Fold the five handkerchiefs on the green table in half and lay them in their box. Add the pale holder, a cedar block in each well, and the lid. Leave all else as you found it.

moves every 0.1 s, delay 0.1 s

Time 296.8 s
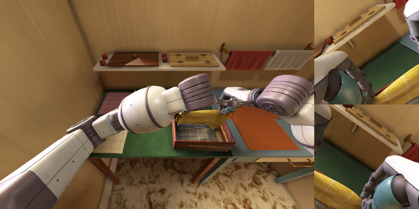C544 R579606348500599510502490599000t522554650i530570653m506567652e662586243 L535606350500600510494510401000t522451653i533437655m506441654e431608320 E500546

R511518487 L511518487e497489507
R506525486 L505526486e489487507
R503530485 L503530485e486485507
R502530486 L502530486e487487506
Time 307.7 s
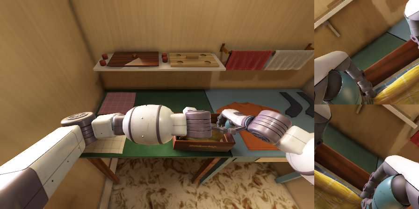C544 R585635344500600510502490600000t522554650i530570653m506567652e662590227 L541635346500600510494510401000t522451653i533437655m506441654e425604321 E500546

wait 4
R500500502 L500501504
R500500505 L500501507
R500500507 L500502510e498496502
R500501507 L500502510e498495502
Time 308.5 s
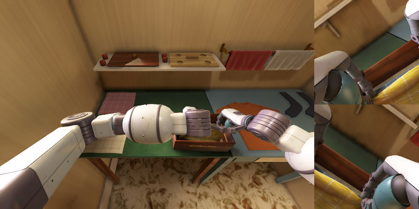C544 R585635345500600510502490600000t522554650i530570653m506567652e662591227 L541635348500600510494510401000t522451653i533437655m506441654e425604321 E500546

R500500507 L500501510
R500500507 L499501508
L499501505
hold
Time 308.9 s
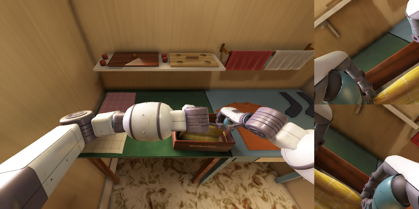C544 R585635348500600509502491600000t522554650i530570653m506567652e661593229 L541636351500600510494510401000t522451653i533437655m506441654e424603322 E500546

L500500500
hold
hold
hold
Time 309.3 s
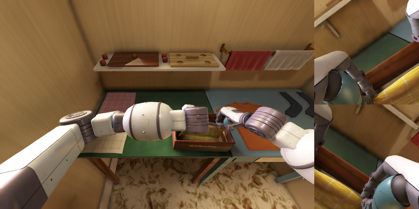C544 R585635348500600510502490600000t522554650i530570653m506567652e661594230 L541636351500600510494510401000t522451653i533437655m506441654e424603322 E500546

hold
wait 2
R500501497 L500500498
R500501493 L500500495
R500501490e505490493 L500501493
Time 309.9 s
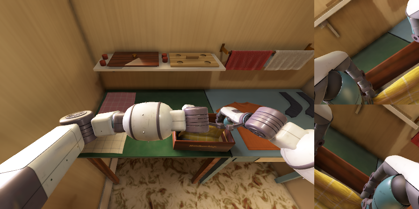C544 R585636348500600510502490600000t522554650i530570653m506567652e661593229 L541636351501600510494510401000t522451653i533437655m506441654e424603322 E500546

R500502489e506489492 L500503492
R501506490 L500506494
R500511493 L500511497
R500512499 L500512501
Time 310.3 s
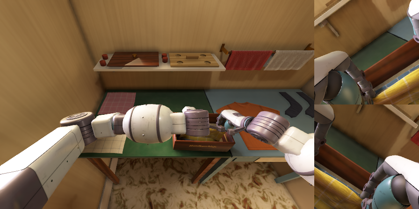C544 R585637344500600510502490600000t522554650i530570653m506567652e663590227 L541638349501600510494510401000t522451653i533437655m506441654e424604321 E500546

R500512504501500500500 L500513504501500500500
R500511509502500500500 L499512508
R500511511502500500500 L499511511502500500500e497500500
R500510512502500500500 L499510511502500500500e497499501
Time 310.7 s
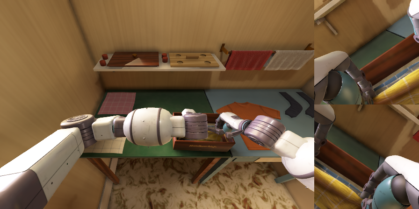C544 R585642345500599511502489599000t522554650i530570653m506567652e661593225 L541642350500599511494511401000t522451653i533437655m506441654e424606320 E500546

R500510511502500500500 L500510510502500500500e498500500
R501511511502500500500 L500511509502500500500e498501498
R500511510502500500500 L500510509502500499500e498502498
R500511510502500500500 L499510508502500499500e497502498
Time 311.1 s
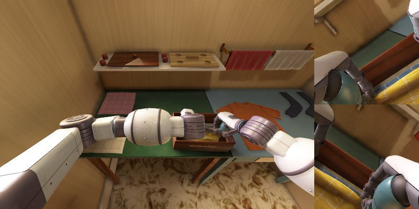C544 R585646350500599513502487599000t522554650i530570653m506567652e658599227 L541646354500599513494513401000t522451653i533437655m506441654e423606319 E500546

R500512509502500500500 L499511508502500500500
R500512509502500500500 L500511507
R500514507502500500500 L500512506502500500500
R500513506 L500512505
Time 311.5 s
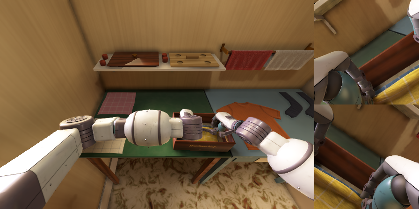C544 R585650353500599515502485599000t522554650i530570653m506567652e656603227 L541651358501599516494516401000t522451653i533437655m506441654e423607319 E500546

R500512504 L500511504
R500509503501500500500 L500509502501500500500
R500507502 L500507501
R501504501501501500500 L500504500
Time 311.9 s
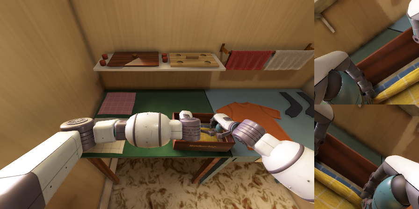C544 R585655356500599517502483599000t522554650i530570653m506567652e653607227 L541655359501599517494517402000t522451653i533437655m506441654e423609317 E500546

hold
hold
R500500500
hold
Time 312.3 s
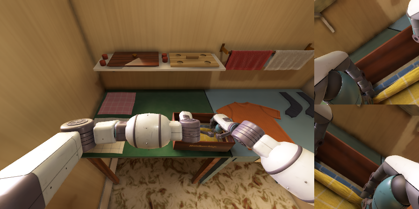C544 R585656356500598518503482598000t522554650i530570653m506567652e653608226 L541656359501598518494518402000t522451653i533437655m506441654e423609317 E500546

Rt502514495i500488496m501499500 Lt502478491i496514494m501505497
Rt501503499i500496498m500503501 Lt501490496i498503497m500496499
Rt500490502i500504500m500508502 Lt500504500i499491500m500488501
Rt499485503i500507501m500509502 Lt500510501i499486501m500488500
Rt500484503i500507502m500507502 Lt500513501i498488500m500485501
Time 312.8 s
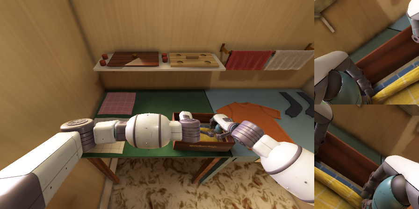C544 R585656356500598518503482598001t522550651i530571653m506572653e653608226 L541656359501598518494518402000t521451652i531432654m506433654e423609317 E500546

Rt500492501i500505501 Lt500508501i499493500m500491501
Ri500501500 Li500499500m500496501
Li500501500
Lt500499500
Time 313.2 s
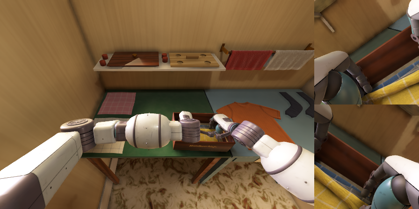C544 R585656356500598518503482598018t522539653i530577655m506577655e653608226 L541656359501598518494518402019t521462653i530422655m506423655e422609317 E500546

hold
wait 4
R500500503501500500500 L500500502501500500500
R500501505502500500500 L500501504502500500500
R500501506502500500500 L500501505502500500500
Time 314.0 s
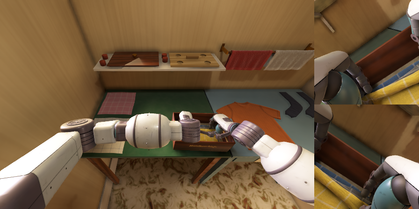C544 R585656356500598518503482598017t522539653i530577655m506577655e653608226 L541656360501598518494518402017t521461653i530423655m506423655e423609317 E500546

R500501506502500500500 L500501505502500499500e499497502
R500499507502500500500 L500499505502500499500
R499499506502500500500 L499499506502500500500
R500498506502500500500 L500498505502500500500
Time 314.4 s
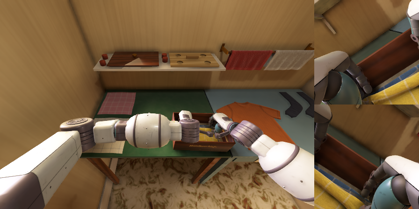C544 R585656359500598521503479598018t522539653i530577655m506577655e651610227 L541656362501598521494521402017t521461653i530423655m506423655e422608318 E500546

R500498505502500500500 L500497505502500500500
Lm500498500
R500499501501500500500 L500499502
hold
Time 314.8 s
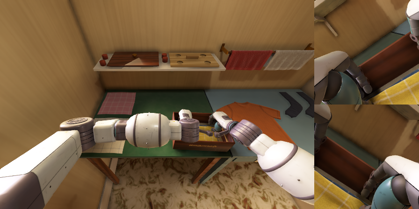C544 R585655361500597523503477597018t522539653i530577655m506577655e651611228 L541655364501597523494523403017t521461653i530423655m506424654e422608318 E500546

L500500501m500498500
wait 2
Lm500498501
R500498500 L500498500
R500488498498500500500 L500488498498500500500
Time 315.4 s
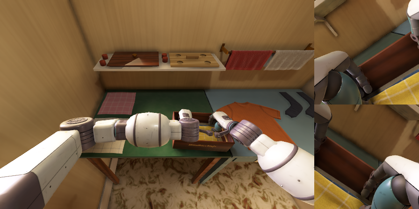C544 R585655361500597524503476597018t522539653i530577655m506577655e651611227 L541655364501597523494523403018t521461653i530423655m506422654e422608318 E500546

R500476496495500500500 L500476496495500500500m500501500
R500468495494500500500 L500469494494500500500e502486509
R500468496493499500500t500498500i500502500m500502500 L500468495494500501500t500502500i500498500m500500499e503485510
R500469497493499500500t500495500i500506500m500506500 L500469496494499501500t500505500i500495500m500496500e505486510
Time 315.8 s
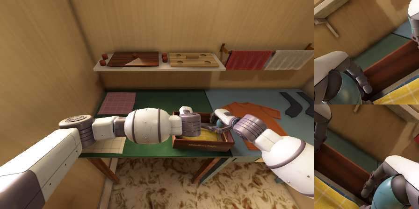C544 R585648360500598519503481598018t522539653i530577654m506577655e653606230 L541648362501598518494518402018t521461653i530423655m506422655e422605320 E500546

R501469499494499500500t500491500i500509500m500509500 L500469498494498500500t500509500i500491500m500492500e505488509
R504470500494499500500t500489500i500511500m500511500 L496469499494498500500t500510500i500490500m500489500
R506471501495498500500t500491500i500509500m500509500 L492471500495498500500t500510500i500490500m500490500
R505481501 L493481501i500494500
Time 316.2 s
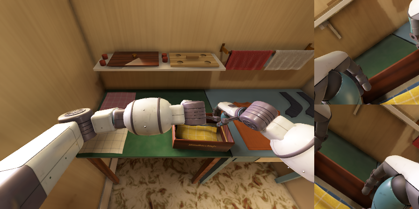C544 R585635358500599511501489599035t522531653i530586654m506586655e657599236 L540635360501599511496511401033t521469653i530415655m506415655e423600323 E500546

R502492500 L497493501
L500500500499500501500
R501500500
hold
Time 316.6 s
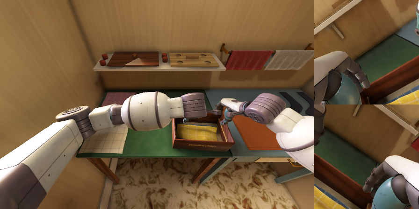C544 R587630358500600508500492600045t521525653i530591654m506591655e659596238 L539630361501600508497508400046t521475653i530409655m506409655e423599324 E500546

hold
L499500500
L499500500500500499500
L498500501499501498500e496506495
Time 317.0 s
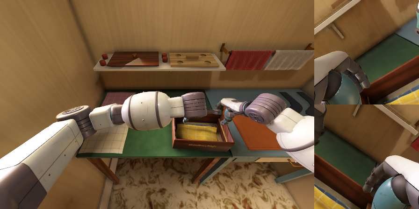C544 R587630358500600508500492600045t521525653i530591654m506591655e659596238 L539630361500600508497508400046t521475653i530409655m506409655e423598324 E500546

L496499501498501498500e495511492
L495498502497501498500e495514490
L494498502497501497500e494516489
L491499503497501496500e492519486
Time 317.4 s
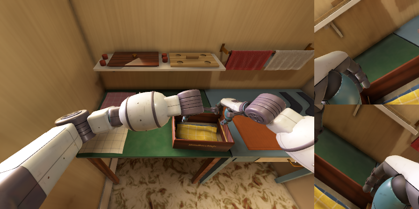C544 R587631358500600508500492600045t521525653i530591654m506591655e659596238 L537630361503600504496504400046t521475653i530409655m506409655e422602322 E500546

L488499504497501496500e490521483
L485498505497501496500e490522481
L482499506497501495500e489524479
L478502507497500495500e488526476
